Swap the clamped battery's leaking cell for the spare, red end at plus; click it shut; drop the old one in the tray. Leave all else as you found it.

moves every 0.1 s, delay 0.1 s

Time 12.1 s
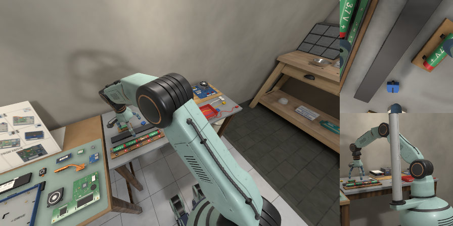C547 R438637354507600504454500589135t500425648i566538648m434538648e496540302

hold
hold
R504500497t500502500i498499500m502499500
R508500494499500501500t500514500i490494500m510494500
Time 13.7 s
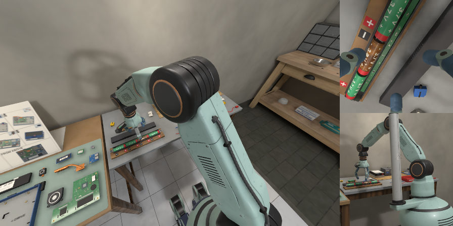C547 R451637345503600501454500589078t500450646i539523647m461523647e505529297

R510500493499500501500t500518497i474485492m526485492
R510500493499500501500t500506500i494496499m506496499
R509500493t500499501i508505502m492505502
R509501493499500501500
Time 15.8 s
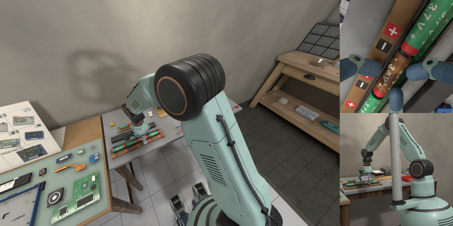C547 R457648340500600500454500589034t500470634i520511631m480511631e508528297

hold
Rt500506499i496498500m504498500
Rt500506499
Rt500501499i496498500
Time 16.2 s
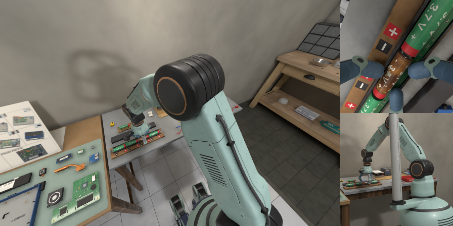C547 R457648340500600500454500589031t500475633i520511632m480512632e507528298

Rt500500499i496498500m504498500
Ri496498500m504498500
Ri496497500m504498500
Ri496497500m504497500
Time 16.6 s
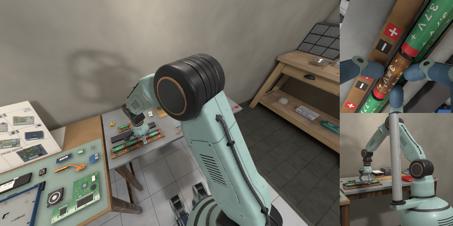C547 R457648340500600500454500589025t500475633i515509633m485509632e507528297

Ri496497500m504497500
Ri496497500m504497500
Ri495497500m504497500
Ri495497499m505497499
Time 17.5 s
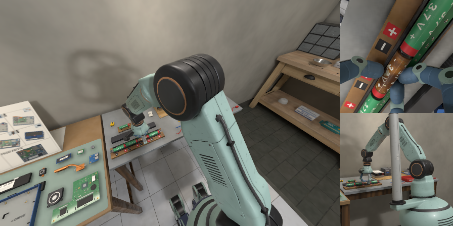C547 R457648340500600500454500589016t500474633i507507634m490507633e507528297

Rt500526482i475483468m526484471
Rt500528480i475482467m526483469
Rt500528479i474482467m526483469
hold
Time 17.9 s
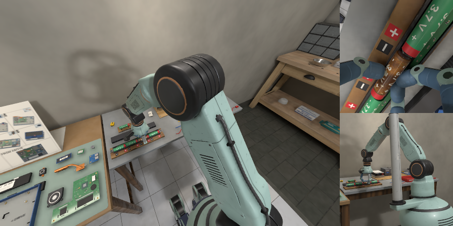C547 R457648340500600500454500589010t500477633i505505631m494506631e507528298

Rm526483468
Ri474482466
hold
R500499501t500525482m526482467
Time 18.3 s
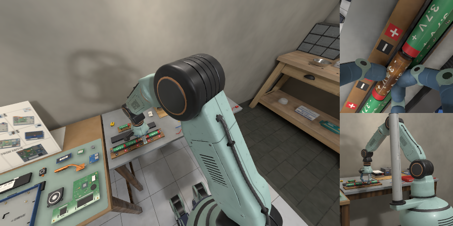C547 R457648340500600500454500589009t500479631i504506632m494506632e507528298

R500496501
R500493501
R500491500
R500489500
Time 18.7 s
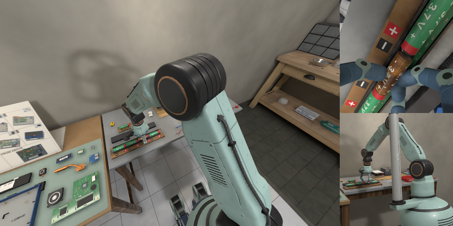C547 R458647340500600500454500589009t500479631i504506632m494507632e508528297

R500487500
R500486500i474481464m526482466
R500486499
R500489500
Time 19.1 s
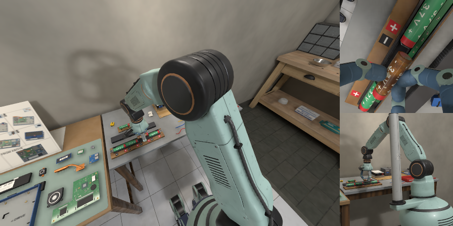C547 R457641340499600500454500589009t500479631i504506632m494507632e510525295

hold
hold
hold
hold
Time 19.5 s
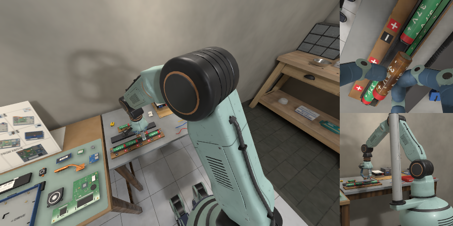C547 R457639340500600500454500589009t500479631i504506632m494507632e511524294

R504500505t500523484i475482466m525483468
R510499512t500520488i478483472m522484475
R517499521t500517491i481485478m518486480
R523500528t500514493i484487482m515488484
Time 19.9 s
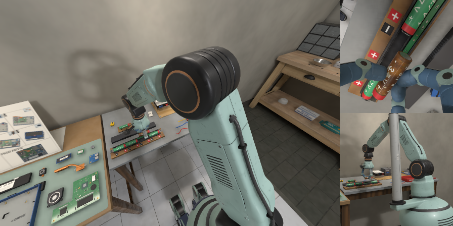C547 R460638344499600500454500589009t500479632i504506632m494507632e512524295

R527500532t500513494i486488485m513489487
R529500534t500513493i488489487m512490488
R529500534t500512493i489490488m511491489
R529500534t500512494i489490489m510491490
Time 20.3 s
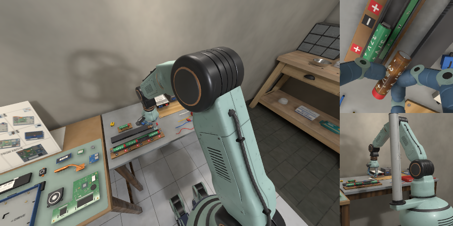C547 R472639358499600499454500589010t500478633i504506633m494506632e515526300

R528501533i490491490
R525504531500501500500t500511495m509492491
R517514521
R508523510i491491491
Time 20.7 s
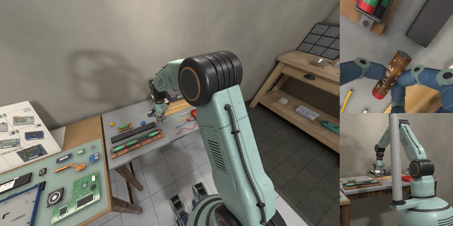C547 R483640372499600499454500589010t500478633i504506633m494506632e519530307

R503526503
R501524500m509492492
R500517500t500511495
R499511500
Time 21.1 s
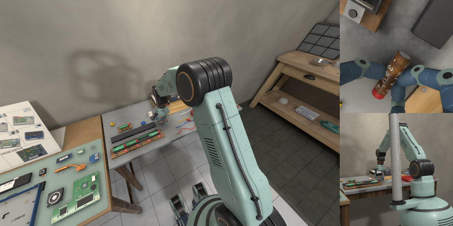C547 R485651374499600499454500589010t500478633i504506633m494506632e518535312

R500505500
hold
hold
R500501500i492492491m508493492
Rt500507496i497495495m503496495
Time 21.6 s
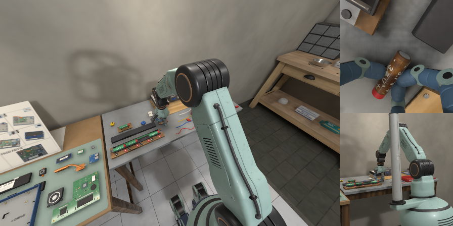C547 R485653374499600499454500589010t500478633i504506633m494506632e517536314

Rt500501498i509502499m492502499
Rt500497500i517506501m485506501
Rt500496500i518507501m484506502
Ri515506501m487505502
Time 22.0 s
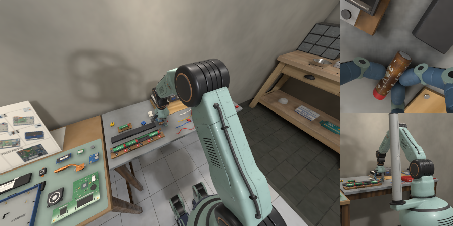C547 R485653374499600499454500589019t500477632i511509632m488509631e517536314

Ri506503500m495502500
Ri501500500m499501500
Rt500501500i498499500m501500500
Rt500501500
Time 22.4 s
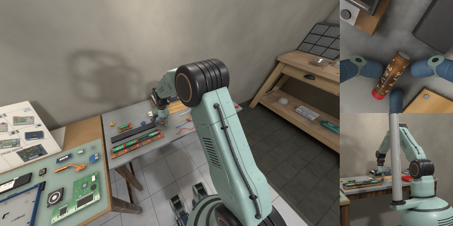C547 R485653374499600499454500589038t500473633i524514633m477513633e517536314

hold
hold
hold
R500492500
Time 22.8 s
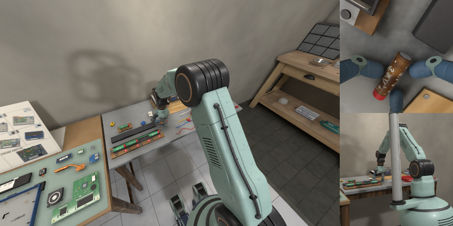C547 R485653374499600499454500589036t500474633i522513632m477513633e517536314

R499484500
R498477500
R495474499t500498500i502501500m498501500
R485478497
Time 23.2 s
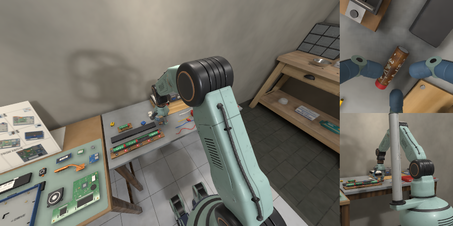C547 R484647374499600500454500589036t500474633i522513632m477513633e518534311

R473485496500500499500m499501500
R461492495
R454498493
R451501493
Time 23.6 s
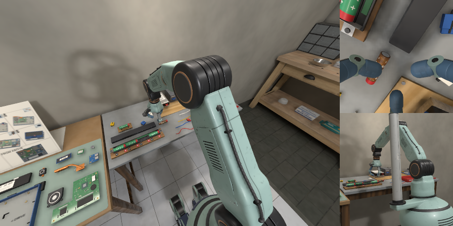C547 R473639372500600500454500589040t500472633i524514633m476514633e514533309

R450501493
R450501493
R451501493500501501500
R451501493
